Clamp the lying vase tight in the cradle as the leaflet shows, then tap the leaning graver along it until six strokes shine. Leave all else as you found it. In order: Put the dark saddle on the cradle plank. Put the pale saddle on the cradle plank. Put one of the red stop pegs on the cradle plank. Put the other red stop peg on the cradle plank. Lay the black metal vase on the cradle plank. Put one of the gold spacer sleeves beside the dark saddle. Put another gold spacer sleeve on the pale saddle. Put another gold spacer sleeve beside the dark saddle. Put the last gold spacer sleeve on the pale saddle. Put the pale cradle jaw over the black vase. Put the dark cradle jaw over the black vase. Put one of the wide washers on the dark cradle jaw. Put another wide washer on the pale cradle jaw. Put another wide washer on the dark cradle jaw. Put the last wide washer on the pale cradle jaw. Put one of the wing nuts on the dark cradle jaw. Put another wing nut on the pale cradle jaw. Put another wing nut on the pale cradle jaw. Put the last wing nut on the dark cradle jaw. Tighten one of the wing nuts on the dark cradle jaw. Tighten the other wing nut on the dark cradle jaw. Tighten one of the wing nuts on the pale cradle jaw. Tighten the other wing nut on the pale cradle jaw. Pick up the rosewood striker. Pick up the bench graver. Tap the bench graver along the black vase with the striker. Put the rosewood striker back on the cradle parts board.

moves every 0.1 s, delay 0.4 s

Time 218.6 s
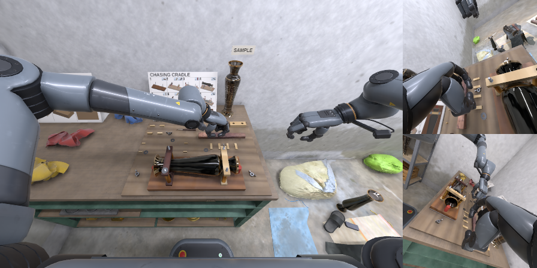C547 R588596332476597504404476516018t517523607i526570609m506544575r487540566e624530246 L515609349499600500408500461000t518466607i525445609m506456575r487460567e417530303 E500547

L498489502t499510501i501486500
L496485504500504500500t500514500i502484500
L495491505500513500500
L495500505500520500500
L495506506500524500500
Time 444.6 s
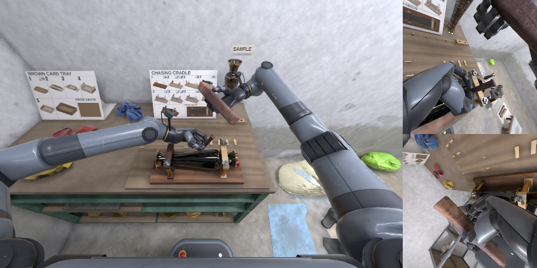C547 R510570362427451453455587479030t516524623i526571625m506570625r486566620e582574302 L503607330579535450466458416000t518465607i524448609m506455564r486457557e386564278 E500547

R497506499504502503500
R474549501521511510500
R459577502532517514500
R497507500506504503500t505528491r500496499e505506495 Lt504485494i499518484
R542421498475488489500t499529490m500494498r500498500e515455514
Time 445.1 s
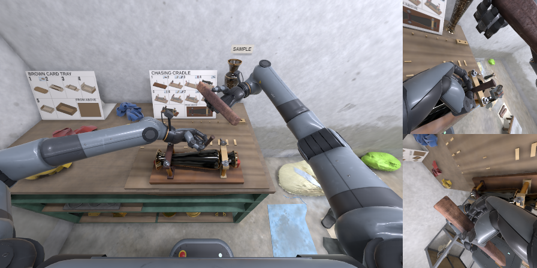C547 R510569362428451451455587480030t516524623i526571625m506570625r486566620e581573303 L503607330579535450466457416000t518465607i524448609m506455564r486457557e386564279 E500547

R538428497476487489500e509456514
R509486496e497488506
R495510500t504528491m500491497r500497500
hold
hold
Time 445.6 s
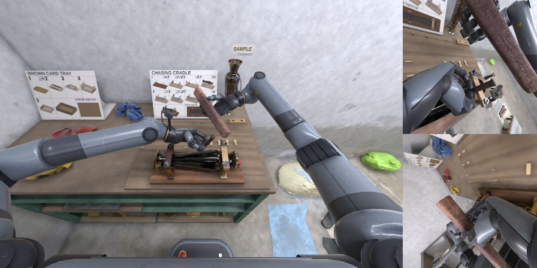C547 R509572362428452450450586490030t517524623i526572625m506570624r486564620e583576300 L504607330579535450466457416000t518465608i524448609m506455564r486457557e387564278 E500547

hold
hold
hold
R496500501501500499500 L495499499500500498500
R493501502503500498500 L492498499499499498500
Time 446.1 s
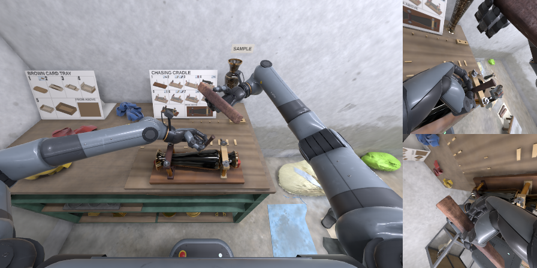C547 R510569362429451451454586480030t516524623i526572625m506570624r486564621e582573302 L504607330579535450466457416000t518465608i524448609m506455564r486457557e387564278 E500547

R492500501504500498500 L493500499
R493500501503500498500t506528491r500496499 L497503499500500499500
hold
R499500500 L501501500500500500500
hold
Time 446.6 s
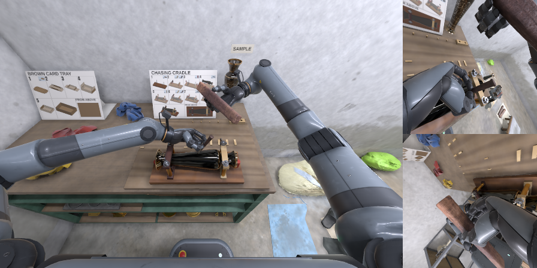C547 R509569362428453449455587482030t516524623i526572625m506570624r486564621e581572303 L502606330580533450466458416000t518465608i524448609m506455564r486457557e385564277 E500547

hold
hold
hold
R501502502499499503500
R497512503501500506500
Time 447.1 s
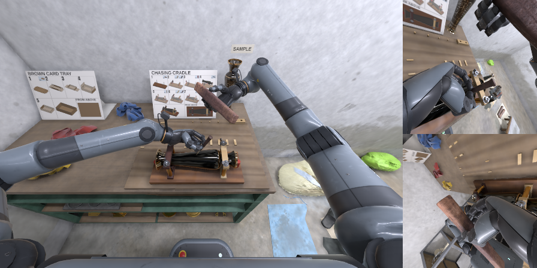C547 R507570363427455448456589485030t517524623i526572625m506570624r486563621e580572304 L501607330581533450466458416000t518465608i524448609m506455564r486457557e385565276 E500547

R472553501518510512500
R456578499530518514500
R496509499506504503500t503528491m500493498r500499499
R545421501476487490500t498529491i499479494r500501500e510453518
R540429501477487489500e505453518
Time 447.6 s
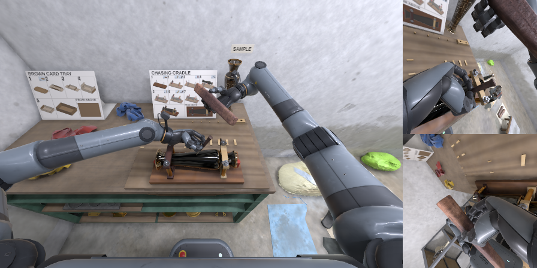C547 R506574364429452447450586489030t518524623i526572625m506569624r486563621e578573304 L501607330580533450466458416000t518465608i524448609m506455564r486457557e385565277 E500547

R509485498r500496499e496484508
R494510499e494502503
R495505501
hold
hold
